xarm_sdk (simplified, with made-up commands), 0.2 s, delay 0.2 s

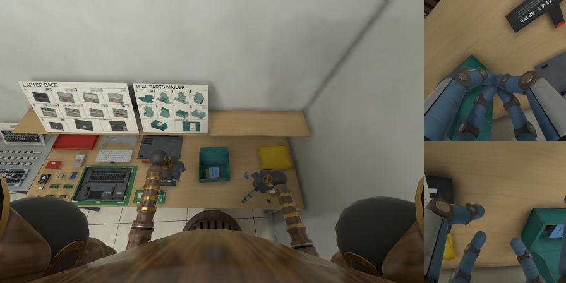R 385 -271 133, 19 16 -97, 56 79 24, 70, tips 0 -37 179, 141 0 162, 0 53 179, -36 0 182. L 429 206 224, 11 -13 -98, -12 98 -14, 0, tips 0 11 178, 15 2 178, 1 -8 177, -14 2 178. Base. Head 0 60. Camera 102 1 1168, 50 0 -87, 0 -100 0
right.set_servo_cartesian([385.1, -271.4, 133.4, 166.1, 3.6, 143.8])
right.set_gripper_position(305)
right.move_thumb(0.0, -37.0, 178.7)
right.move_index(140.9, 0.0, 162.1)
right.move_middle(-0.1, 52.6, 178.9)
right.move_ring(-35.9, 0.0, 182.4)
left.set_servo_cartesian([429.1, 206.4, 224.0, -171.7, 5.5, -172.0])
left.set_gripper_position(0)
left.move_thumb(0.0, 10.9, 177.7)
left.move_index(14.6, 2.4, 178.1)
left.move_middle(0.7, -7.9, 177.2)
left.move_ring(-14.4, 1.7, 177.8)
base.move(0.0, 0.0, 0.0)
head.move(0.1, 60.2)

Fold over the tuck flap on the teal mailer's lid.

right.set_servo_cartesian([300.0, -308.7, 131.7, 151.8, 3.7, 109.9])
right.set_gripper_position(185)
right.move_thumb(0.0, -26.3, 178.7)
right.move_index(145.7, 0.0, 157.3)
right.move_middle(-0.1, 34.0, 179.0)
right.move_ring(-145.6, 0.0, 157.7)
left.set_servo_cartesian([463.3, 137.7, 262.3, -169.8, 13.4, -158.3])
left.set_gripper_position(1)
left.move_thumb(0.0, 9.1, 176.8)
left.move_index(10.8, 2.5, 176.1)
left.move_middle(0.8, -6.2, 176.4)
left.move_ring(-11.9, 1.5, 176.3)
base.move(-0.3, 0.0, 0.0)
head.move(-0.1, 60.1)
